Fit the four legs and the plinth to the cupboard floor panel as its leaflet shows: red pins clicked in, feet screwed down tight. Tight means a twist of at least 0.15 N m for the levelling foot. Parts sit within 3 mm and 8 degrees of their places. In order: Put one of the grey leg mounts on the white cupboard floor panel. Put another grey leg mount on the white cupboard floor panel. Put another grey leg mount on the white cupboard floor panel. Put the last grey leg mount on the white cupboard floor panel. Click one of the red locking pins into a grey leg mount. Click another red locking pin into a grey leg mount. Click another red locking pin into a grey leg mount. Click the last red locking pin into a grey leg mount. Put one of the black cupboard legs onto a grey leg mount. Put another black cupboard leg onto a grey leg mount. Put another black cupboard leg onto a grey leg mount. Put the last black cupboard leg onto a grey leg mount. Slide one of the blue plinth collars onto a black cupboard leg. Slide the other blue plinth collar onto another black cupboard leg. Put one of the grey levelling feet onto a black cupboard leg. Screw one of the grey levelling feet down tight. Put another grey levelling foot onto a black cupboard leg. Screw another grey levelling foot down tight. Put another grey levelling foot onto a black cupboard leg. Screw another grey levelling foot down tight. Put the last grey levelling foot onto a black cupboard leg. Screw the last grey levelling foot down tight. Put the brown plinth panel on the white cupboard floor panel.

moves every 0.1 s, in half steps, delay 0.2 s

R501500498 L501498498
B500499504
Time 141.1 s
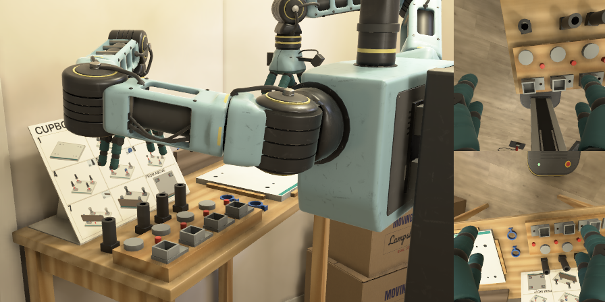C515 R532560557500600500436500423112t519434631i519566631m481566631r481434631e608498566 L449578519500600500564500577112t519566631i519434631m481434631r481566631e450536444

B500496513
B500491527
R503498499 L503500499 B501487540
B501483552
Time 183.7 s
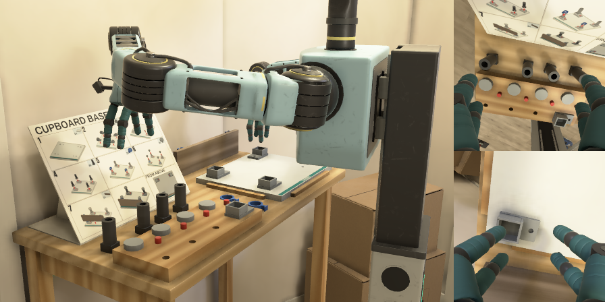C515 R526612697499600500474500404052t519466631i519534631m481534631r481466631e595546664 L441578558500600500539500592112t519566631i519434631m481434631r481566631e464536486

R468486344498410499500
R469490342498410499500
R471490343498410499500
R473490344498410499500
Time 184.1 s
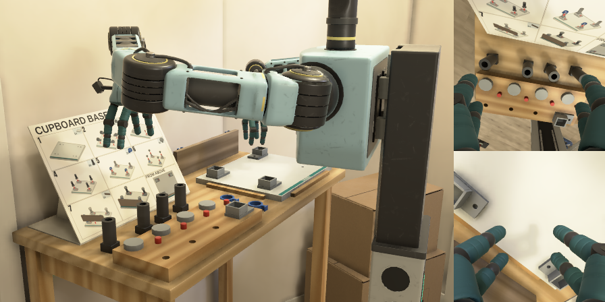C515 R520609671499600500527500404052t519466631i519534631m481534631r481466631e597545664 L441578558500600500539500592112t519566631i519434631m481434631r481566631e464536486

R474490342498410499500e437508512 Le501500503
R474490342498408499500
R475490342498408499500
R477490343498410499500
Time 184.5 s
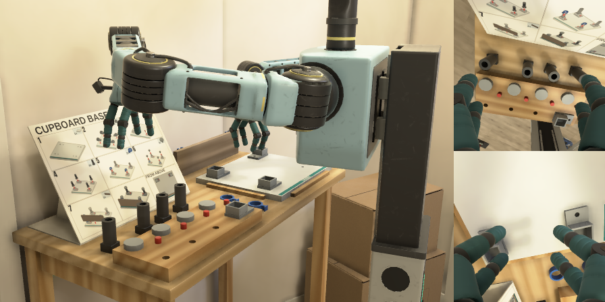C515 R515607644500600500573500432052t519466631i519534631m481534631r481466631e590547665 L441578558500600500539500592112t519566631i519434631m481434631r481566631e464536486

R480490342498410499500
R480490342497410501500
R481490340497410501500e356510468
R481490340497410501500e350506450
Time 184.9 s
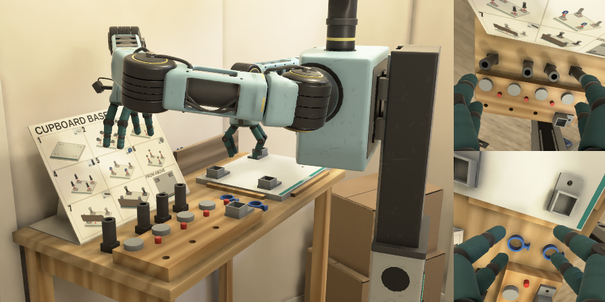C515 R511605617500600501598500480052t519466631i519534631m481534631r481466631e572549666 L441578558500600500539500592112t519566631i519434631m481434631r481566631e464536486

R482490341498410499500e348502432
R484494342498410499500
R486502349498414499500
R487516362497420501500
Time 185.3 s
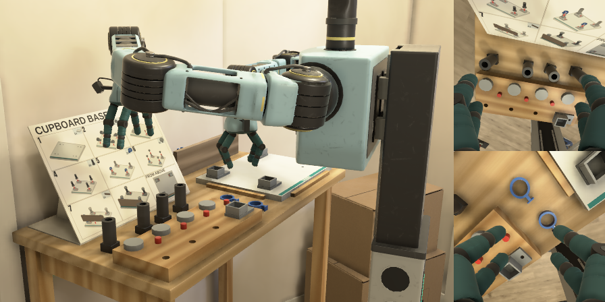C515 R507604590500600501594500534052t519466631i519534631m481534631r481466631e546550659 L441578558500600500539500592112t519566631i519434631m481434631r481566631e464536486

R492534388497430501500
R496550417497440501500
R500556451497458501500
R501552477497472501500
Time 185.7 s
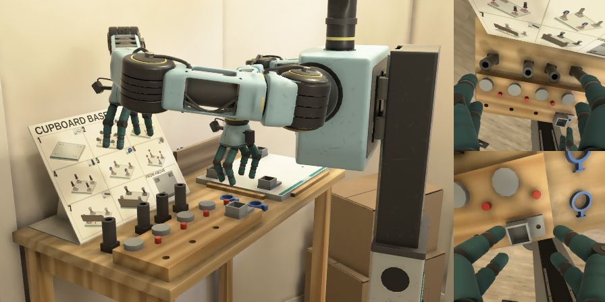C515 R504607567501600501568499573052t519466631i519534631m481534631r481466631e525552642 L440578558500600500539500592112t519566631i519434631m481434631r481566631e464536486

R503536493
hold
R503504499
hold
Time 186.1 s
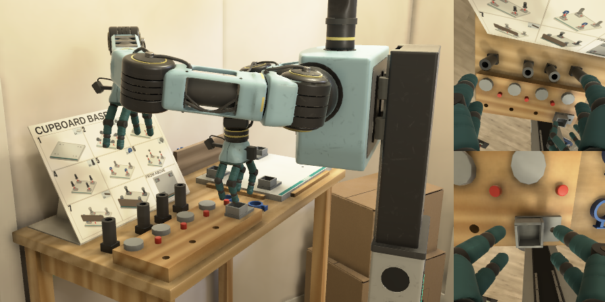C515 R504615563501600500555500583052t519466631i519534631m481534631r481466631e522556636 L441578558500600500539500592112t519566631i519434631m481434631r481566631e464536486

hold
hold
hold
R501500503
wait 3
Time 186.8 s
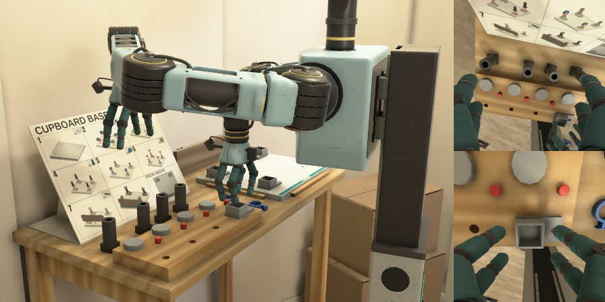C515 R504616563500600500555500583052t519466631i519534631m481534631r481466631e522556637 L441578558500600500539500592112t519566631i519434631m481434631r481566631e464536486

R504510500
R504520500502500501500
R504532500
R504536500
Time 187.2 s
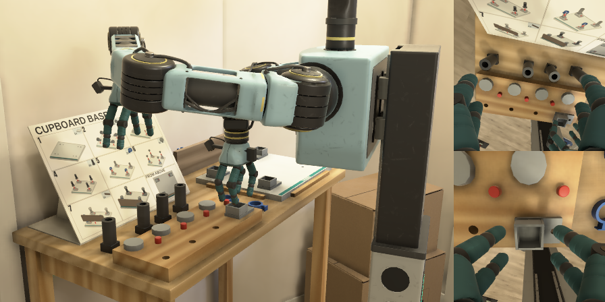C515 R504617563500600500555500583052t519466631i519534631m481534631r481466631e522556637 L441578558500600500539500592112t519566631i519434631m481434631r481566631e464536486

R503534499
R503526499
R502514501499500502500
hold
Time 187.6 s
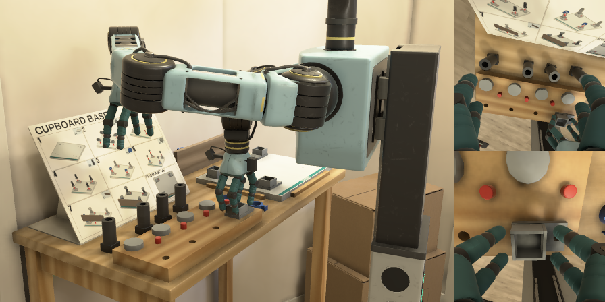C515 R504623563500600501555499583052t519466631i519534631m481534631r481466631e522559636 L441578558500600500539500592112t519566631i519434631m481434631r481566631e464536486

hold
hold
Rt500505500i500495500m500495500r500505500
hold
Rm500495500r500505500
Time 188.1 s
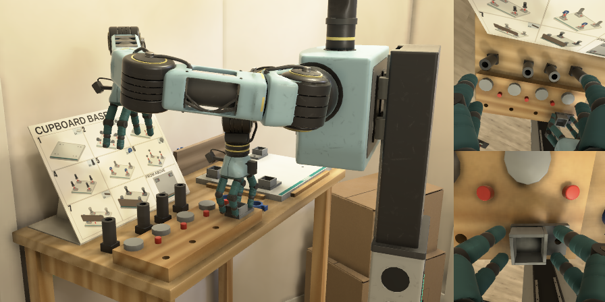C515 R504624563500600500555500583052t519466631i519534631m481534631r481466631e523560636 L441578558500600500539500592112t519566631i519434631m481434631r481566631e464536486

Rt500504500i500495500m500495500r500505500
Rt500504500i500495500m500495500r500505500
Rt500504500i500495500m500495500r500505500
Rt500499500i500495500m500499500r500501500
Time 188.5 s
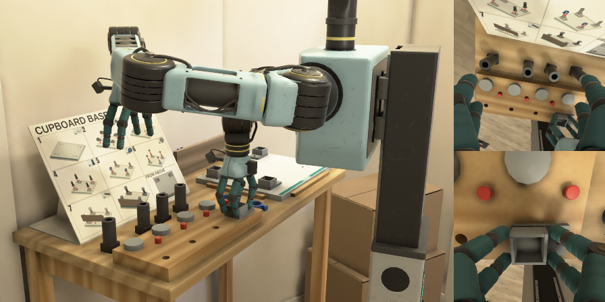C515 R504624563500600500555500583041t519472631i519529631m481528631r481472631e523560636 L441578558500600500539500592112t519566631i519434631m481434631r481566631e464536486

Rt500508498i500487497m500486496r500514496
Rt500518494i500473490m500472489r500528489
Rt500526490i500463483m500462482r500539482
R503496499r500537482
R501474503500504500500
